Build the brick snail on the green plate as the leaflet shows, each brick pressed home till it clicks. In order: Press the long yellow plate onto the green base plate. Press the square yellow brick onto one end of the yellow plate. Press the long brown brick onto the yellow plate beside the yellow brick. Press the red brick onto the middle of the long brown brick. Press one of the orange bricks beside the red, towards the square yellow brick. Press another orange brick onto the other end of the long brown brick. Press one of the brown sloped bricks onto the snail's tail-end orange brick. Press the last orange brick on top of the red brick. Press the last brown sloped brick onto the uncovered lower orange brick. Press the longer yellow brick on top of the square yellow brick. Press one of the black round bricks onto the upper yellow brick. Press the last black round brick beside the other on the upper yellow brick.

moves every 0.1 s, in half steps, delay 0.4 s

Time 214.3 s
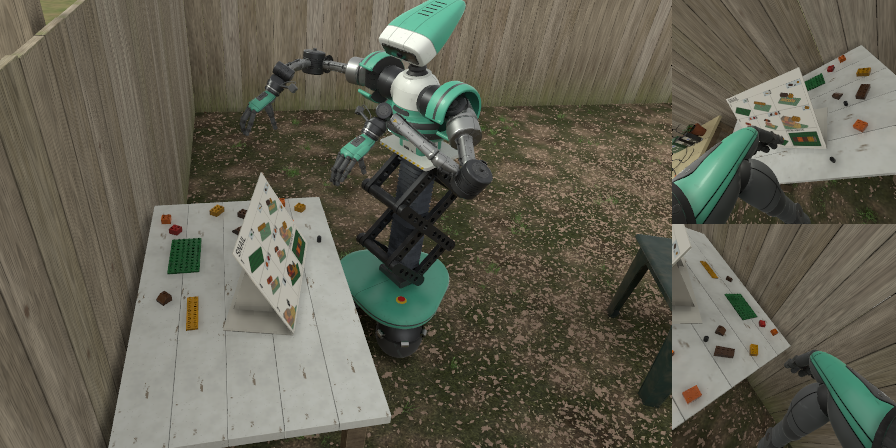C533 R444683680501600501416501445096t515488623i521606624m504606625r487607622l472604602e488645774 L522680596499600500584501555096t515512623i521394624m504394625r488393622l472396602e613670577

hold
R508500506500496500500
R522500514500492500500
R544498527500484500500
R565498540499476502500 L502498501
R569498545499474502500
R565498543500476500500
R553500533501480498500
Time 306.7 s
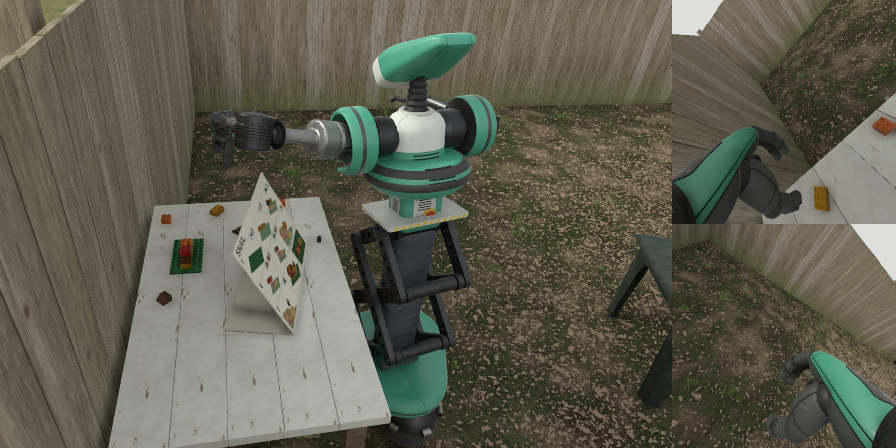C533 R596716773500600500514500599053t515513624i523580626m506581625r490540566l479539560e650668684 L413699638488599499510500401053t515487624i524419626m506419625r490460566l479461560e456627543

L403562456498496508500
L403562456498496510500
L411560460498496510500
L420556464498496508500
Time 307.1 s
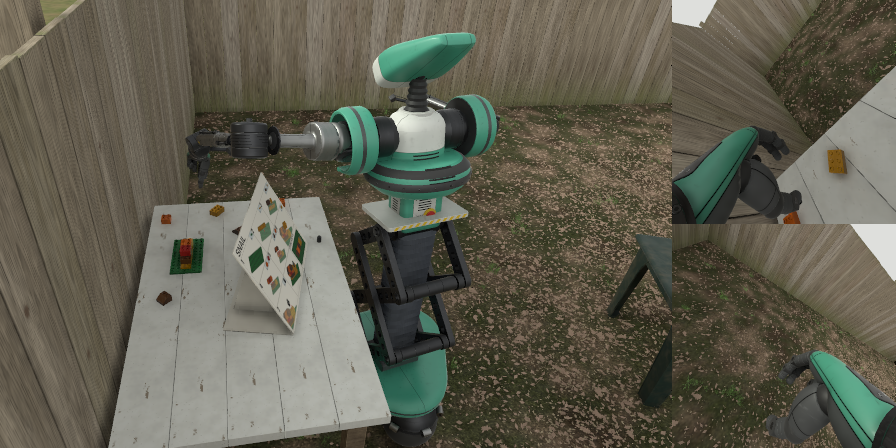C533 R596716773500600500514500599053t515513624i523580626m506581625r490540566l479539560e650668684 L392713629482598498513500401053t515487624i524419626m506419625r490460566l479461560e452635547

L436550472499498506500
L453544478500498504500
L471534486500498504500
L486524493
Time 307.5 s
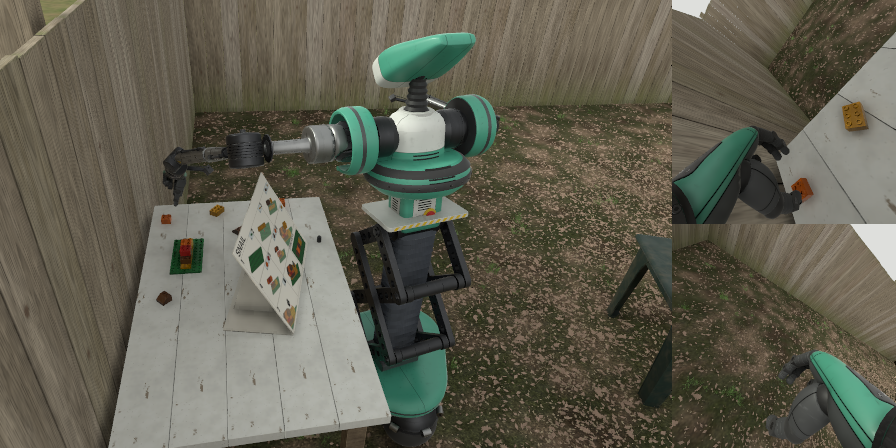C533 R596716773500600500514500599053t515513624i523580626m506581625r490540566l479539560e650668684 L373726620477597496516500401053t515487624i524419626m506419625r490460566l479461560e448646554

L495512497
L500504500
hold
hold
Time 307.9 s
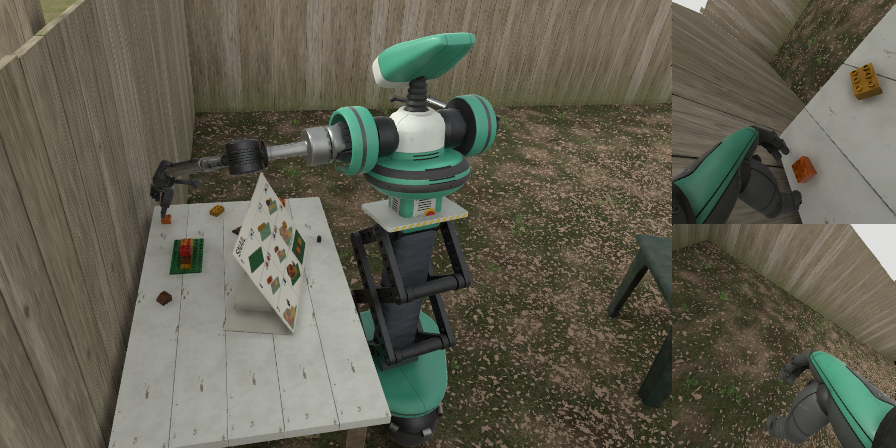C533 R596716773500600500514500599053t515513624i523580626m506581625r490540566l479539560e650668684 L366733617475597496517500401053t515487624i524419626m506419625r490460566l479461560e447653560

hold
L503508508t500495500i500505500m501505500
L504516515
L504526515i500505500m500505500
L502528510t500496500i500506500m500505500
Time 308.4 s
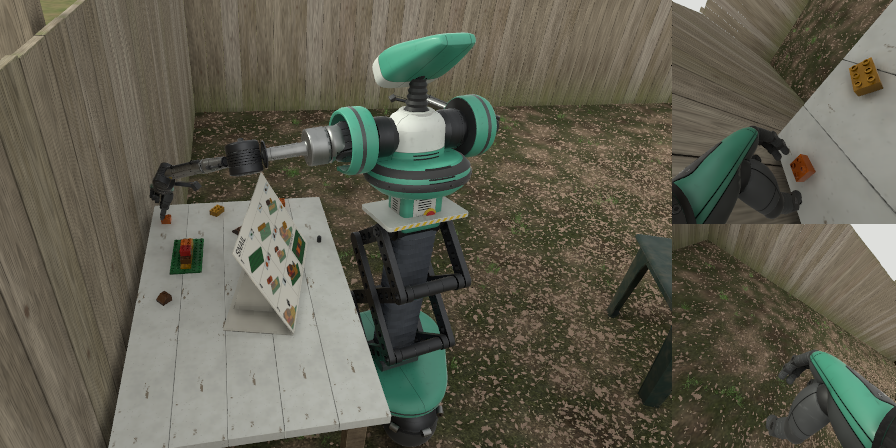C533 R596716773500600500515500599053t515513624i523580626m506581625r490540566l479539560e650668684 L366734617474597496517500401053t515487624i524419626m506419625r490460566l479461560e447653560

L502524505t500496500i500506500m500505500
L501518503i500506500m500505500
Lt500496500i500506500m500505500
L500502500t500496500i500506500m500505500
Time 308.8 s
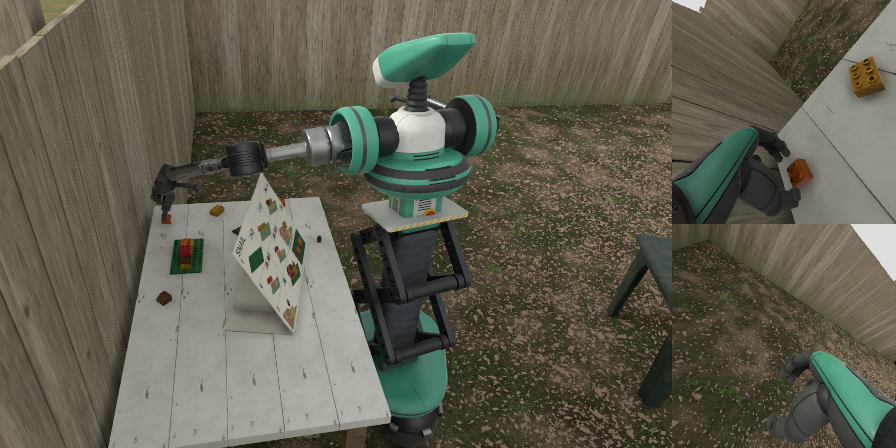C533 R596716773500600500514500599053t515513624i523580626m506581625r490540566l479539560e650668684 L366738620475597496517500402043t515482624i524424626m506425625r490460566l479461560e447656563

Lt500496500i500506500m500505500
Lt499500500i500501500m500505500
Lt500495499i499504499m500502499
Lt501482495i499509497m499507497r500499498l500499498
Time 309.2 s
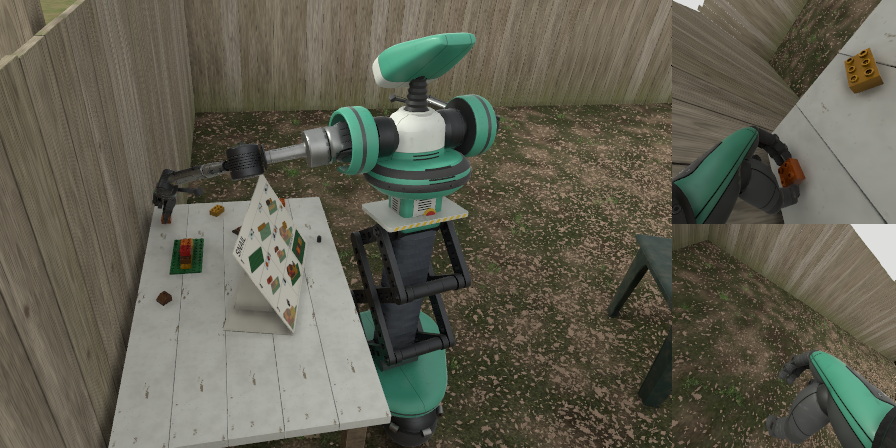C533 R596716773500600500514500599053t515513624i523580626m506581625r490540566l479539560e650668684 L366741620475597496517500402032t515478624i524432626m506431625r490460566l479461560e447658564

Lt503470491i498514496m499511495r500500497l501500497
Lt503468489i498516495m499514494l501500497
L500498500i498517494m500515494r500500497l501500497
L500486500r500500497
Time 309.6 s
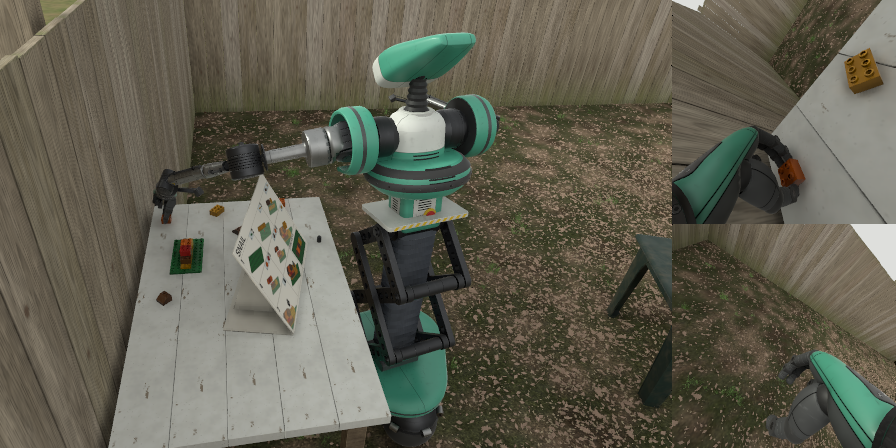C533 R596716773500600500514500599053t515513624i523580626m506581625r490540566l479539560e650668684 L366741620474597496517500402029t515478625i524434626m506434625r490460566l479461560e447658564

L500470500500498500500i497517494l500500498
L502448501t504469489r500499497l500500498
L506432501500494500500
L517420506500480500500r500499497l500499498
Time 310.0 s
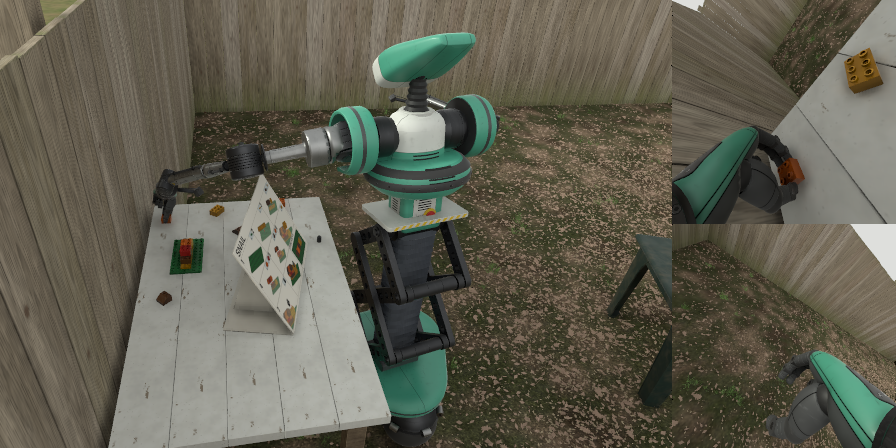C533 R596716773500600500514500599053t515513624i523580626m506581625r490540566l479539560e650668684 L366741620474597496517500402026t515475624i525435626m507434625r490460562l479461556e447657564

L531418510500466500500
L538434514500460500500
L536458513501462498500r500499498l500499499
L530478512501466498500
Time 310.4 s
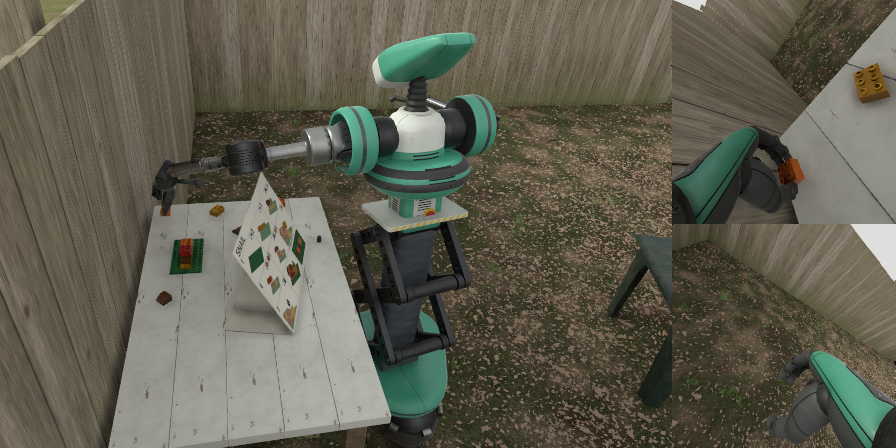C533 R596716773500600500514500599053t515513624i523580626m506581625r490540566l479539560e650668684 L367730620474597494521500402026t515475624i524435625m507434625r490459559l479461554e448649557

L524484509500472500500
L517488506500480500500r500498499l500499499
L512492503500486500500
hold
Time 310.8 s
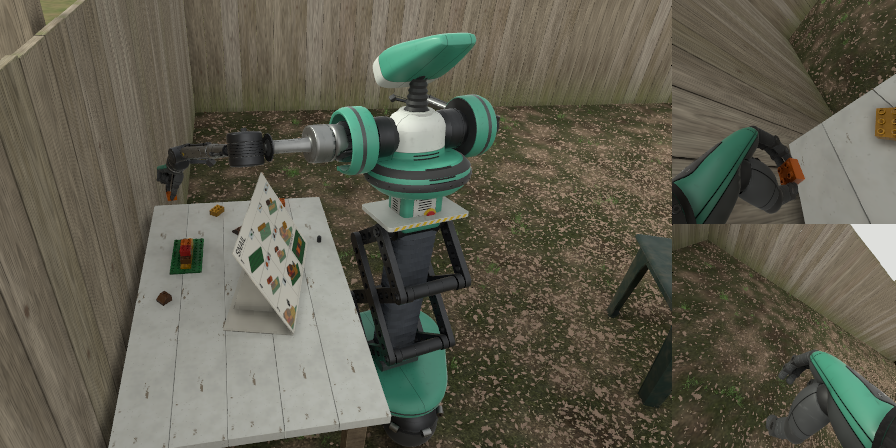C533 R597716773500600500515500599053t515513624i523580626m506581625r490540566l479539560e650668684 L375718622477597488546500411026t515475624i524435625m507434625r490459557l478459552e450640550

hold
hold
B501499504
B503496517
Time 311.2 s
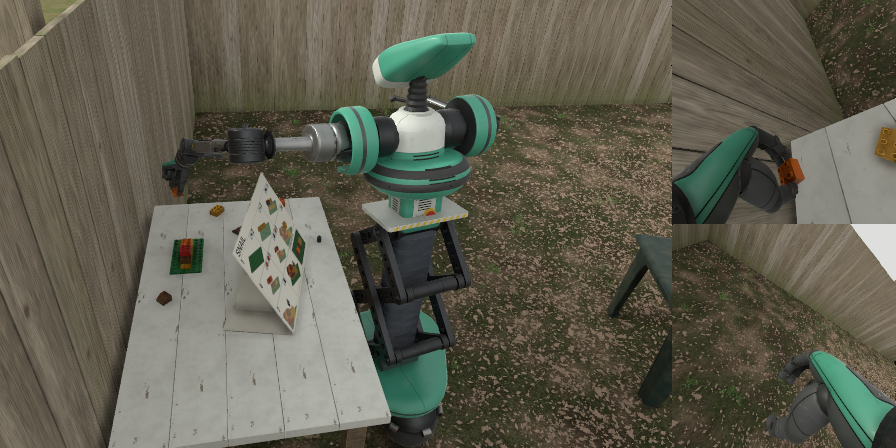C533 R596716773500600500514500599053t515513624i523580626m506581625r490540566l479539560e650668684 L378716623479596485558500418026t515475624i524435625m507434625r490457556l478458551e451638549

L500498500 B506491534
B509487550
B512485561
B513484567
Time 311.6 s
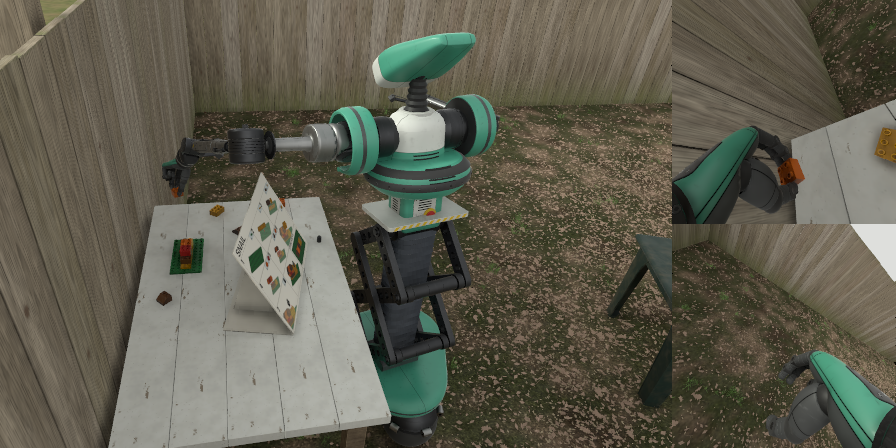C533 R593715774500600500513500599053t515513624i523580626m506581625r490540566l479539560e648668686 L378716620479597484559500420026t515475624i524435625m507434625r490457556l478458551e452638548

B513484566
B512486559
Lt505469489m498515494 B509489548
B506493532
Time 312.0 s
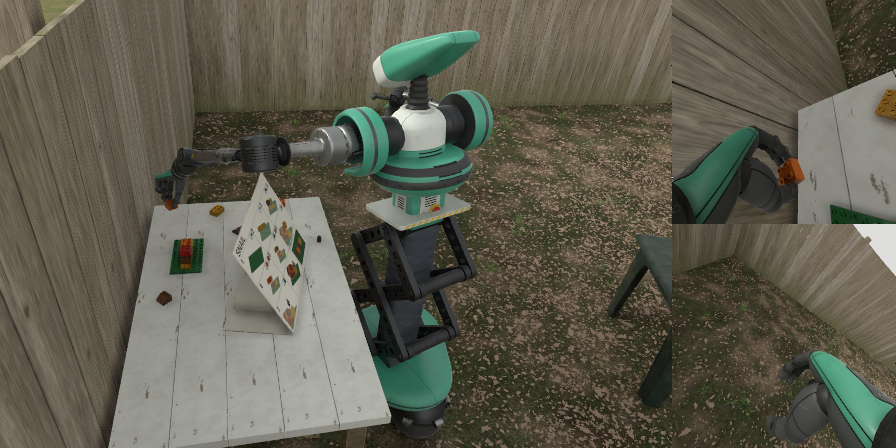C533 R566716782500600500496500600053t515513624i523580626m506581625r490540566l479539560e634668704 L379715594482596481572500431026t515475624i524435625m507434625r490457556l478458551e464638535

B502497514
hold
hold
hold
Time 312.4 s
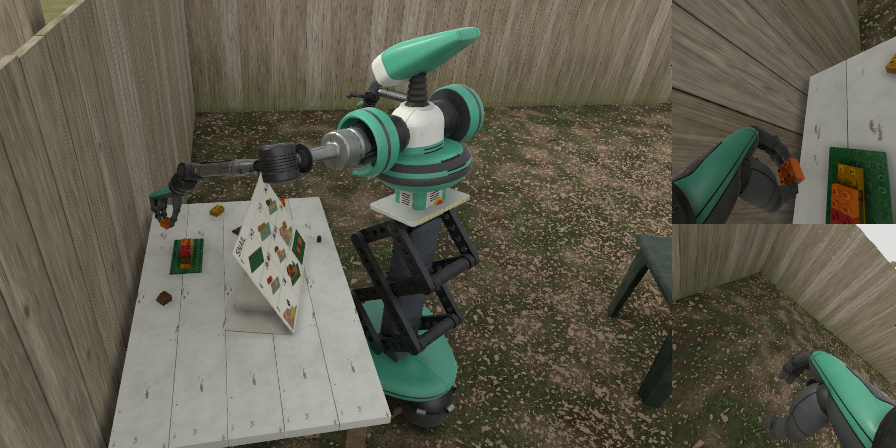C533 R541716784500600500482500598053t515513624i523580626m506581625r490540566l479539560e620668717 L383715572485597479581500442026t516475624i523435625m506435625r490457556l478458551e476638525

hold
hold
L506502494500492500500
L511506489500484500500
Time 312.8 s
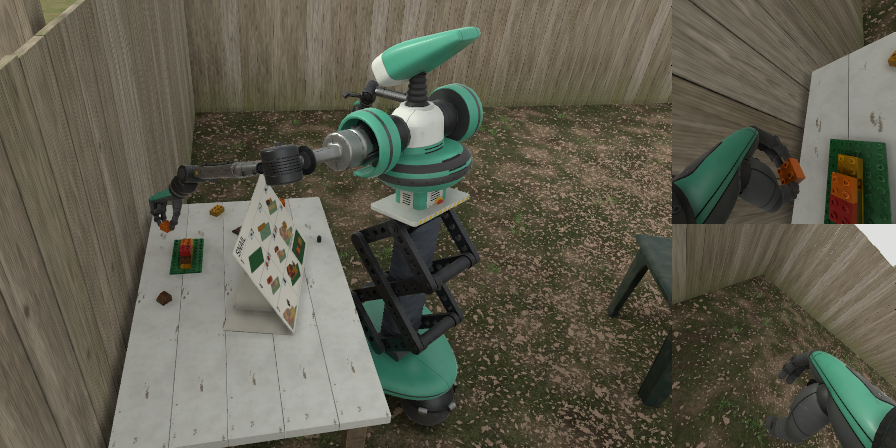C533 R540715784500600500481500598053t515513624i523580626m506581625r490540566l479539560e620668717 L383715571485597479582500442026t516476624i523435625m505435625r490457556l478458551e476638525

L518510479500472500500t502468489m500513495
L525514472500460500500
L532518464500448500500
L536522460499442501500
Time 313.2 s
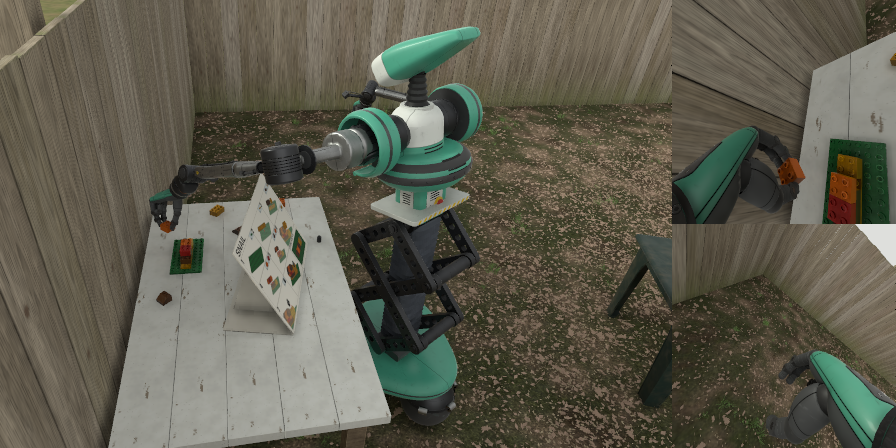C533 R540716784500600500481500598053t515513624i523580626m506581625r490540566l479539560e620668718 L384716570486597478585500447026t516476624i523435625m505435625r490457556l478458551e476638524

L535522462500442503500
L532524464501446501500
L528528469500456500500
L521534476499466499500
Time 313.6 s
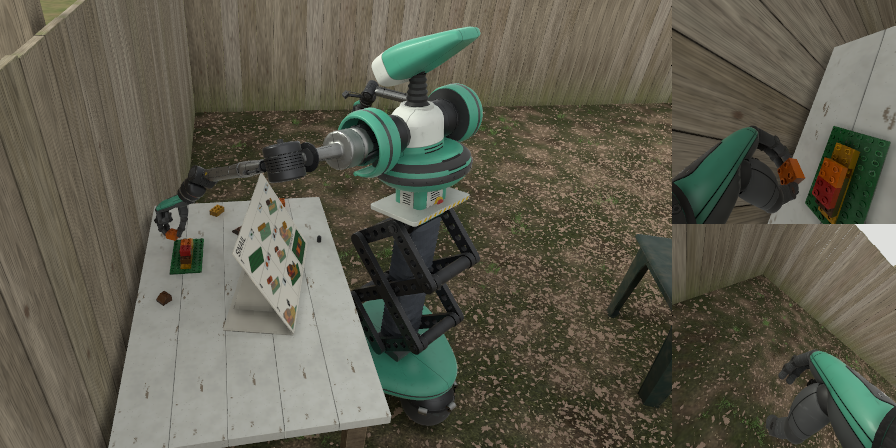C533 R540716784500600500481500598053t515513624i523580626m506581625r490540566l479539560e620668718 L390720563495596474598500479026t515475624i523435625m506435625r490457556l478458551e478635523

L513534484499478499500
L507530493500490500500
L503516497
hold
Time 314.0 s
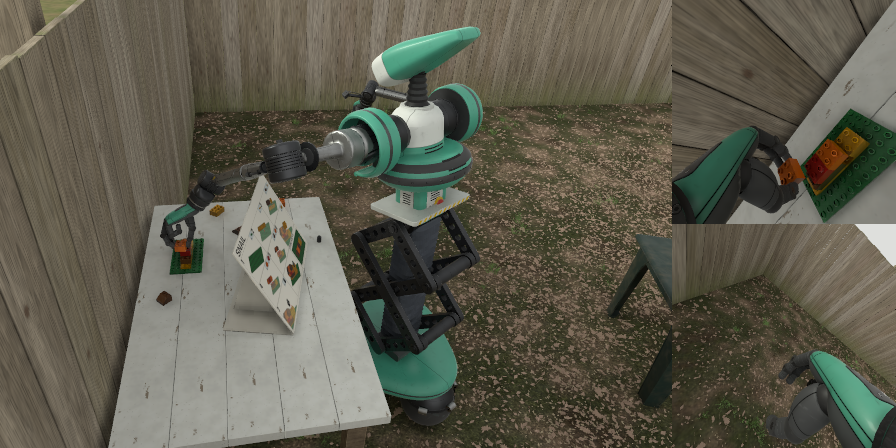C533 R540716784500600500481500598053t515513624i523580626m506581625r490540566l479539560e620668718 L396726556502597474599501511026t515475624i523435625m506435625r490457556l478458551e477637524

L500500500
hold
hold
hold
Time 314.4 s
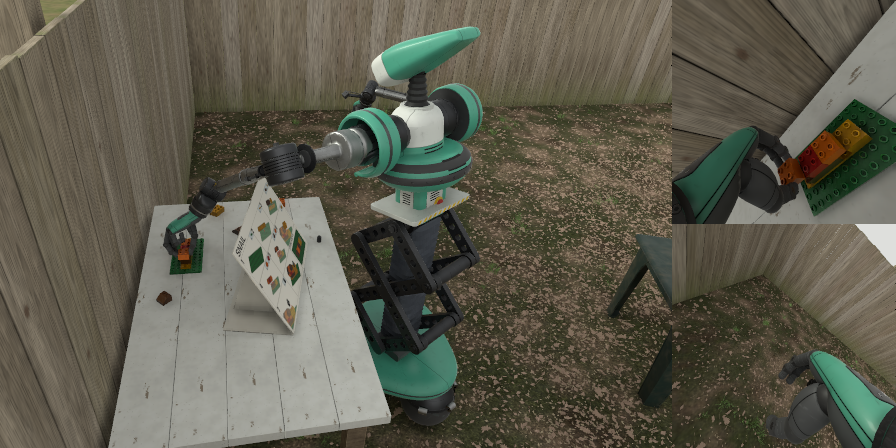C533 R540716784500600500481500598053t515513624i523580626m506581625r490540566l479539560e620668718 L397730555504597474599500516026t515475624i523435625m506435625r490457556l478458551e476638524

Lt502469489i498516495m500514494
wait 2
L503502506
L504504507
L504506507501500499500
L503506503
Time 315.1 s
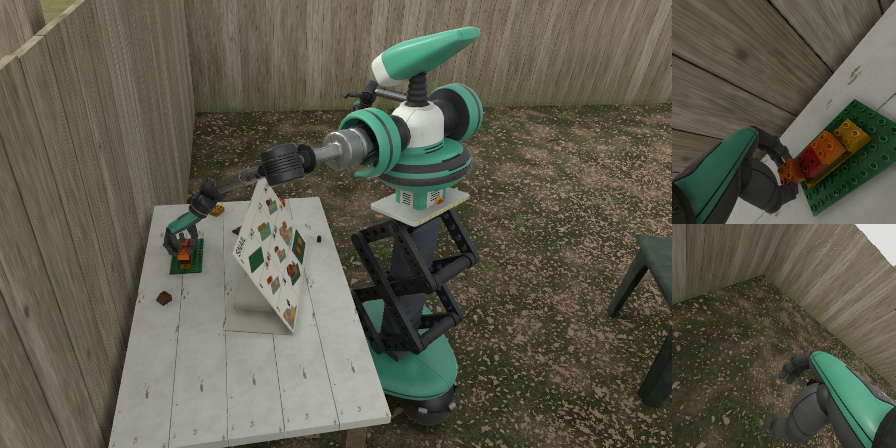C533 R540716784500600500481500598053t515513624i523580626m506581625r490540566l479539560e620668718 L397730555504597474599500516026t515475624i523435626m507435625r490457556l478458551e476638524

L501506501
L497506500
L496506499
L497506497
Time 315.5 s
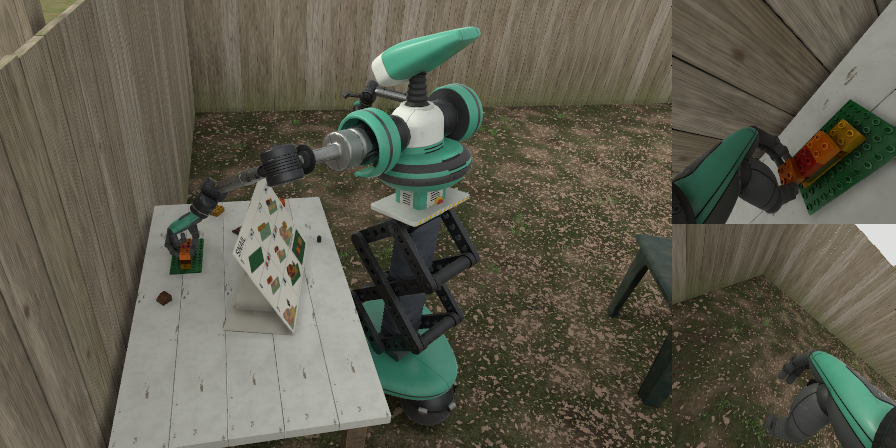C533 R540716784500600500481500598053t515513624i523580626m506581625r490540566l479539560e620668718 L398731556504597475599500516026t515475624i523435626m507435625r490457556l478458551e476639525

L500510500497500500500
L501512501494500500500
L501516504490500499500
L500516506489500497500
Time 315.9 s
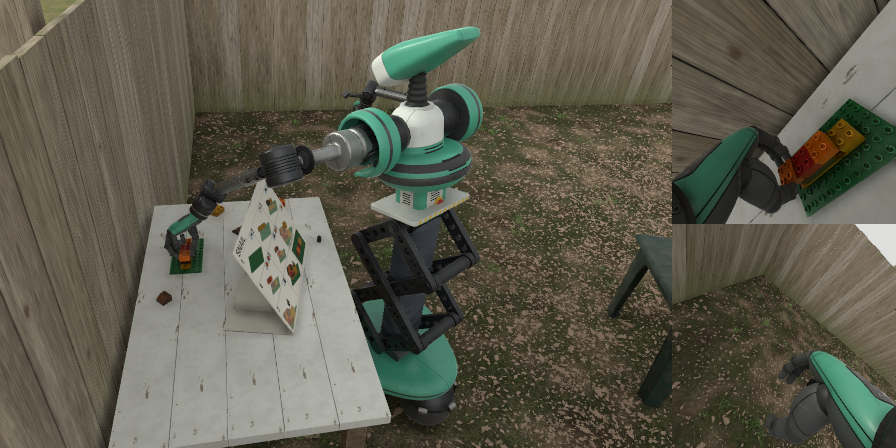C533 R540716784500600500481500598053t515513624i523580626m506581625r490540566l479539560e620668718 L397733556504597475599500516026t515475624i523435626m507435625r490457556l478458551e475640525

L501514504491500497500
hold
hold
L501510501t503476493i499512497m499511496
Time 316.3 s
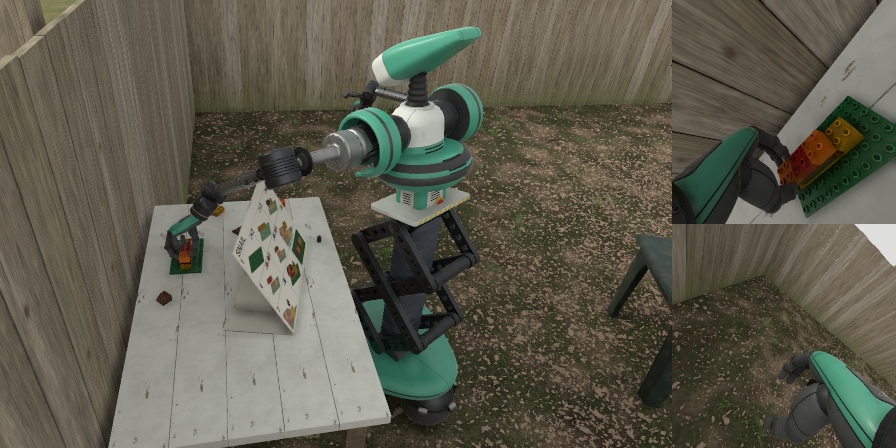C533 R540716784500600500481500598053t515513624i523580626m506581625r490540566l479539560e620668718 L397734556505595469599500516026t514475624i523435625m507435625r490457556l478458551e474643527

L501506501t501492498i500504499m500504499
L501502501t500501500i500499500m500499500
L501498501t500501500
L501482501t500501500i500498500m500498500
L497464497500502500500t500502500i500498500m500498500
L487446479500512500500t500504500i500494500m500494500r500501501l500501501
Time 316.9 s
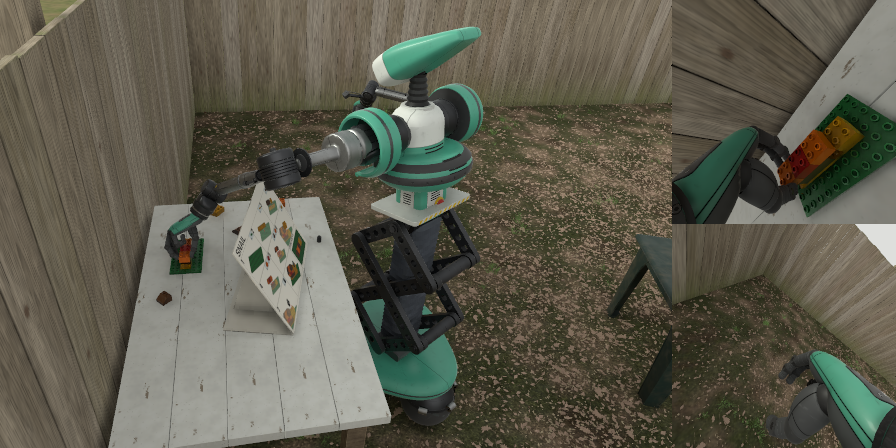C533 R540716784500600500481500598053t515513624i523580626m506581625r490540566l479539560e620668718 L397734556505594468599500517027t514476624i524434626m506434626r490457556l478458551e474643527

L477444458501524499500t500509500i500489500m500490500r500501502
L467462431503538500500t501509500i500488500m500488500r500502506l501502505
L468486415504548499500t501506500r500501504l501501503
L494500421504554499500r500502507l501501506e534458480
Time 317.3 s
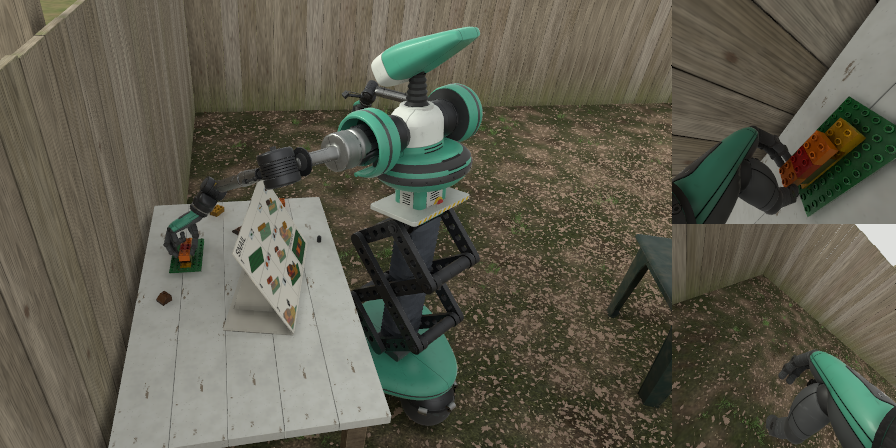C533 R540716784500600500481500598053t515513624i523580626m506581625r490540566l479539560e620668718 L397729556505594468599500515032t514479624i524432626m506432626r490457556l478458551e476639525

L524506436506552500500
L538506456506542500500r500501504l500501504
L537506469503532500500l500500502
L532508479501526499500r500500501
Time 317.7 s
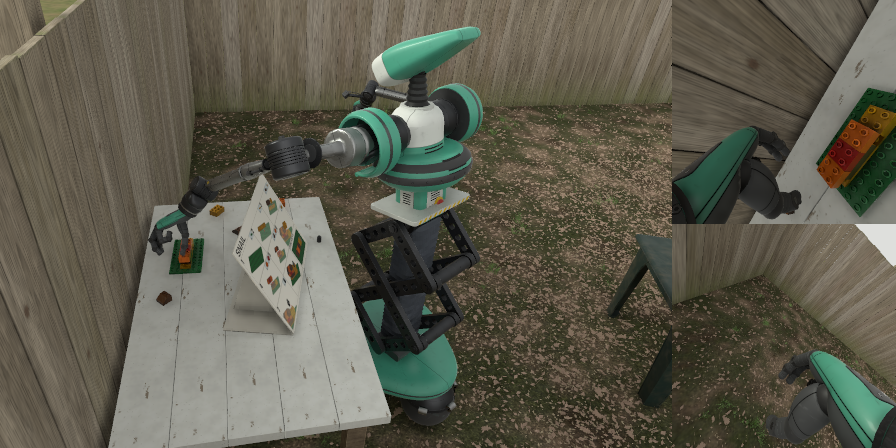C533 R540716784500600500481500598053t515513624i523580626m506581625r490540566l479539560e620668718 L391723542496595469599499486053t515487624i524419626m507419626r490459561l478460555e482630521

L531508477501522499500
L518506473503520500500
L500510469503516500500
L484514468503512497500
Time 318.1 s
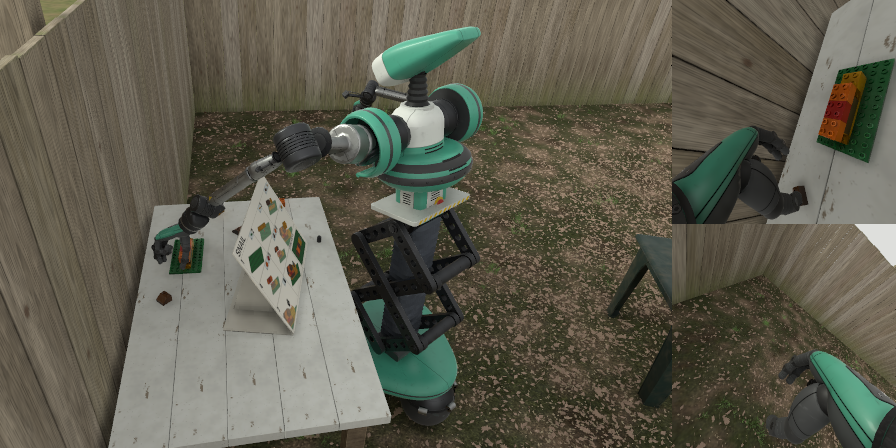C533 R540716784500600500481500598053t515513624i523580626m506581625r490540566l479539560e620668717 L397724533488596474591500458054t515488624i524419626m507419626r490460565l478461559e486622520

L480514463503512497500
L477516461503510497500
L473520459501510499500
L476526465
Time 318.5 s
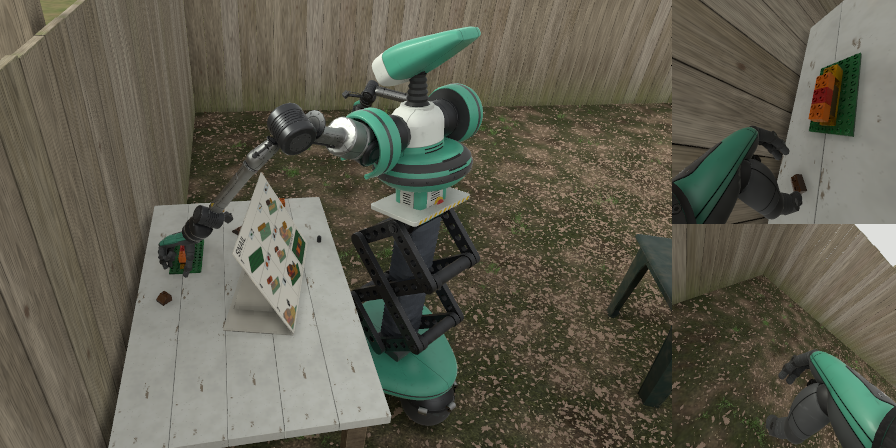C533 R540716784500600500481500598053t515513624i523580626m506581625r490540566l479539560e620668718 L399726527484596477584501446054t515488624i524419626m507419626r490460566l478461560e478616531

L486524477500504500500
L494518489
L499508496
hold
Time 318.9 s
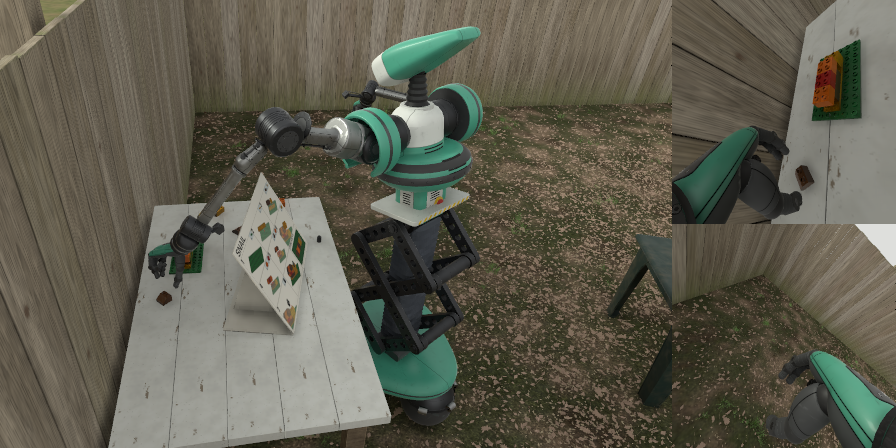C533 R540716784500600500481500598053t515513624i523580626m506581625r490540566l479539560e620668718 L394730519484597479580500440054t515488624i524419626m507419626r490460566l478461560e472625533

hold
L500500500
hold
hold
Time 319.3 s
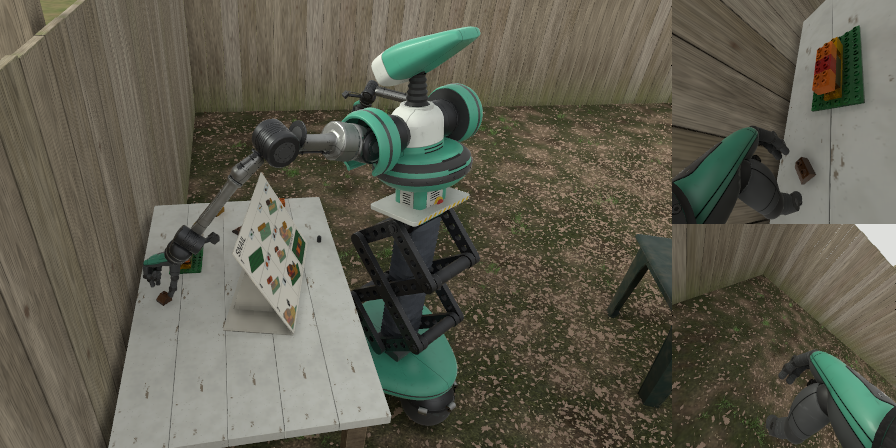C533 R540716784500600500481500598053t515513624i523580626m506581625r490540566l479539560e620668718 L392734517484597480579500439054t515488624i524419626m507419626r490460566l478461560e472628533

L499508501t500498500i500502500m500503500
L496518504500498500500t500495500i500505500m500506500
L494528503t500495500
L496530501500498500500t500495500i500505500m500506500
L499526501t500496500i500506500m500506500
L500518500t500496500i500506500m500506500
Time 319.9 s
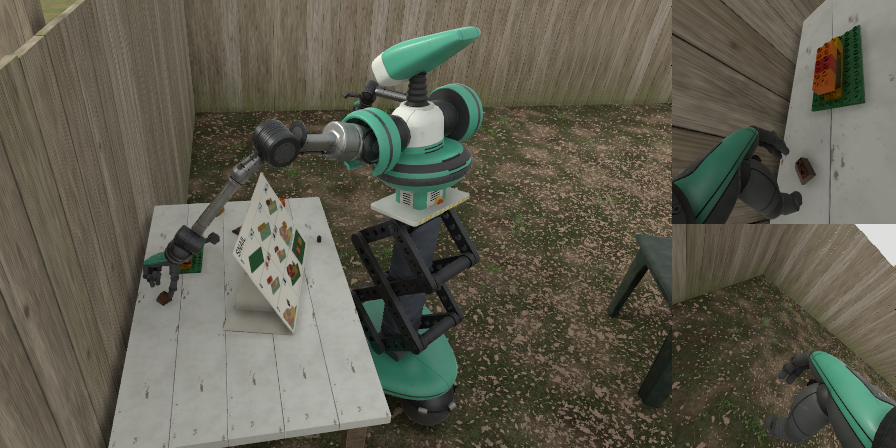C533 R540716784500600500481500598053t515513624i523580626m506581625r490540566l479539560e620668718 L392735517484597480579500439052t515487624i524420626m506420626r490460566l478461560e472630532

L501508499t500496500i500506500m500506500
Lt500496500i500506500m500506500
Lt500496500i500506500m500506500
L500500500t500496500i500506500m500506500
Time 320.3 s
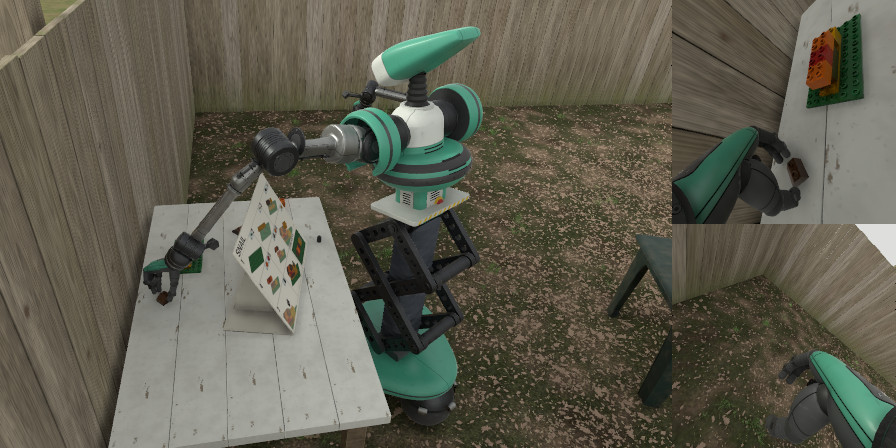C533 R540716784500600500481500598053t515513624i523580626m506581625r490540566l479539560e620668718 L391741518485597479580500440039t515481624i524427626m506428626r490460566l478461560e471634531

Lt499500500i500502500m500506500
Lt500498499i500503499m500502499
Lt501486497i499508498m500505497r500500499l500500499
Lt502474493i498512496m499509495r500500497l501500497
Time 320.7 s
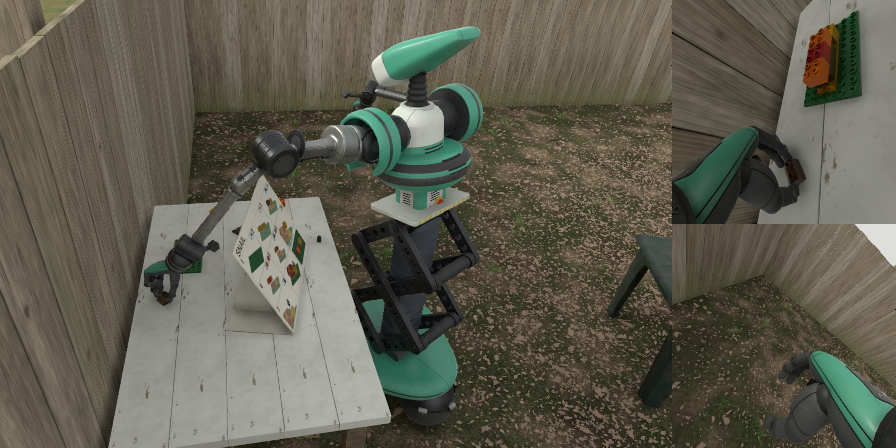C533 R540716784500600500481500598053t515513624i523580626m506581625r490540566l479539560e620668718 L392741518485597479580500440029t515478625i524433626m506435626r490460566l478461560e471635531

R499500499 L500496500
R493500487500496500500 L499482501i498512496m499511495r500500497
R484502470500490500500 L496466507500498500500t503476493r500500497l501500498
R473506451500482500500 L489450531500490500500m500512495l500500498
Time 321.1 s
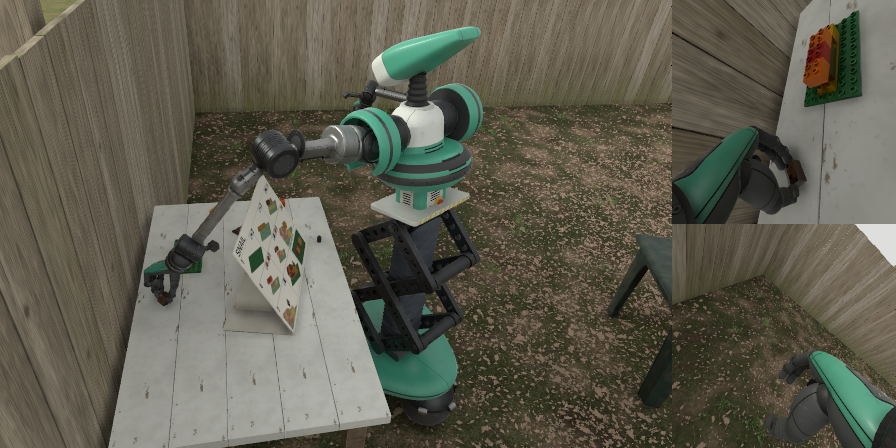C533 R540716784500600500481500598053t515513624i523580626m506581625r490540566l479539560e620668718 L392741518485597479580500440026t515477624i524436626m507437625r490460565l478461559e471635531

R461510434500476500500 L481446562500480500500r500500497l500500498
R450512414500470500500 L470452596500468500500t504475493i499513496r500500497l500500498
R440514401500466500500 L466464618500458500500t504472491i498515495m499514493l500499498
R436516394500464500500e491510497 L477470623500450500500t504469490i498516495m499516493r499499498l500499498
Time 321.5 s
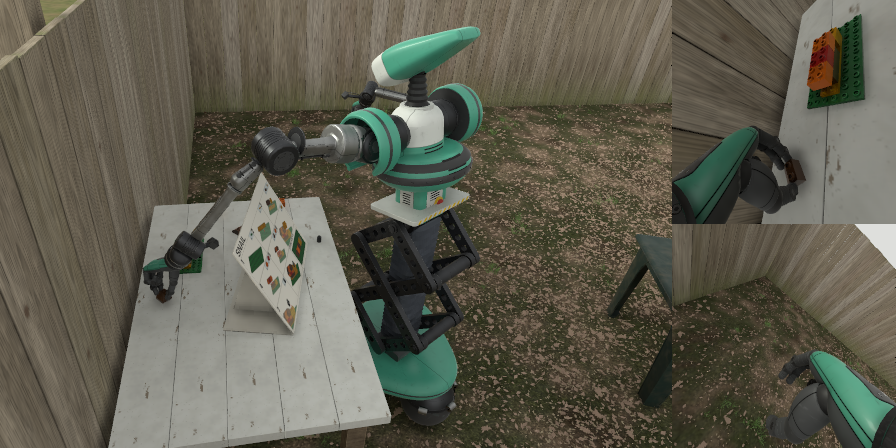C533 R538716780500600500477500597053t515513624i523580626m506581625r490540566l479539560e621669717 L391737519485597479581500441025t514476624i523436626m506437625r491460561l479461556e471629533

R435514392500462500500 L497470612500444500500t504469489i498517494l500499498
R438512392500462500500 L526468582499442501500i498517494r500499499
R438512392499462499500 L547468552499446501500m499516492r500499499l500499499
R438514392497462500500 L553482526499456501500
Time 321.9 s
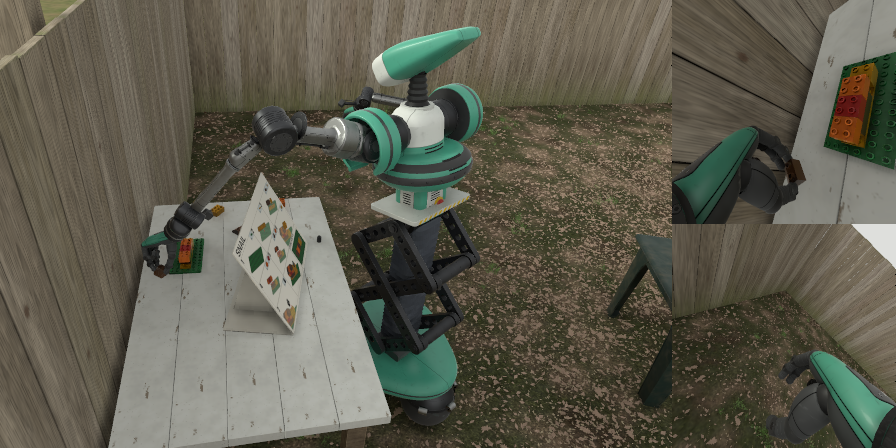C533 R527719761500600501455499590053t515513624i523580626m506581625r490540566l479539560e620671716 L385727540491597476593500463025t515476624i524436626m506437626r491460558l479460553e469619541

R437514393499462501500e462516496 L550500510500464500500e504486507
R437514393500464500500e456514493 L533516501500478500500t505470489m498517492r500499499l500499499
R436512392500464500500e450514490 L516524498
R435514392500462500500 L504518499500498497500t505473491i497516495m499515493r500499499
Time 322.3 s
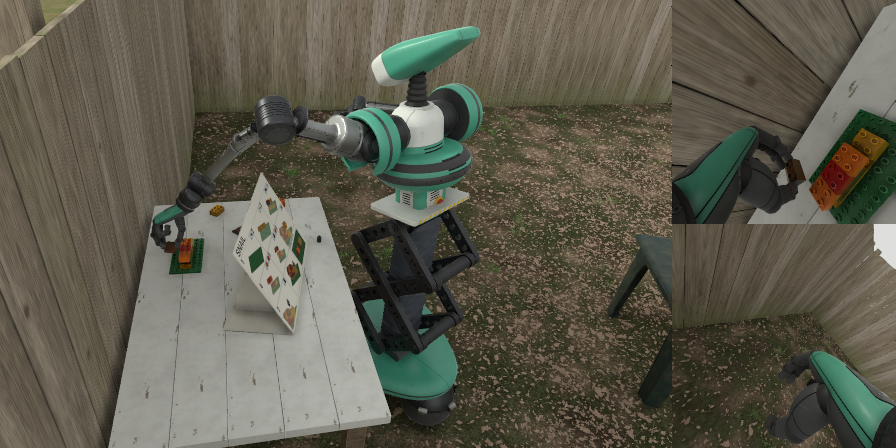C533 R513722739500600501433500574053t515513624i523580626m506581625r490540566l479539560e614675715 L392721555500597474600500502024t514475624i525435626m507436626r490459557l478459552e471615541

R437514393500462500500 Lt504478494i497513496m500512494r499499499
R438512394499464501500
R440514393499464501500
R438514392500462500500e433508476
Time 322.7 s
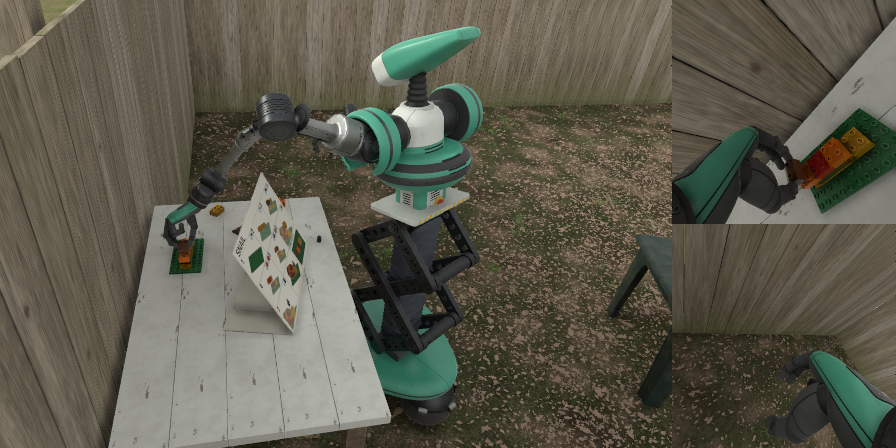C533 R500725716500600500415500553053t515513624i523580626m506581625r490540566l479539560e604678713 L398724556504597474599500516024t515475624i524435626m506437626r490458556l478458551e471616542

R435512392500462500500e429504472
R437512393500464500500e428504465
R438514394499464501500e430504460
R443514401499466501500e433502457
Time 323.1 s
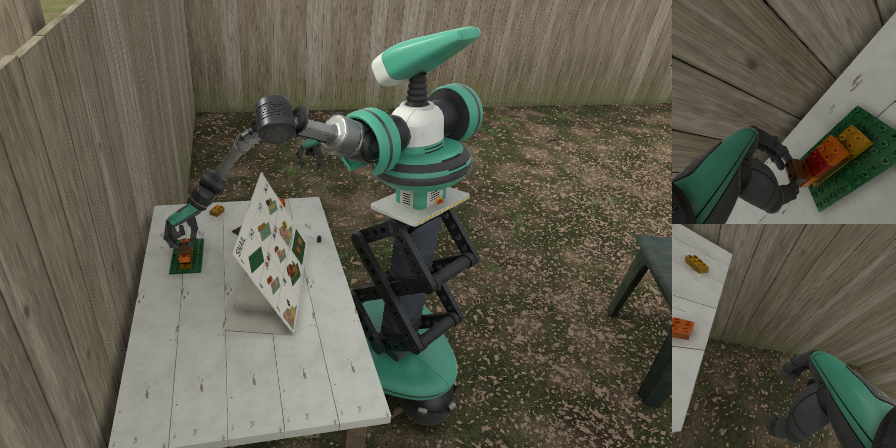C533 R487728693500600500404500528053t515513624i523580626m506581625r490540566l479539560e590681708 L398725556504597474599500516025t516476624i523435626m506437626r490457555l478458551e471616542

R450514411500470500500e439500457
R458516428501474501500e452500461 Lt501477494i499513496
R467518445500480503500
R480520466499488501500
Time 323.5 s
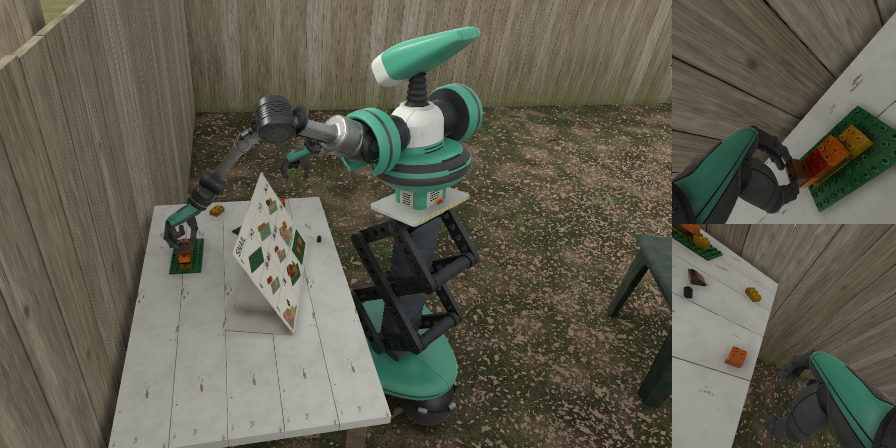C533 R473731671500600500400500501053t515513624i523580626m506581625r490540566l479539560e575682700 L398725556505597474599500516025t516476624i523435626m506437625r489457555l478458551e471616542

R491520483
R497512494
hold
hold
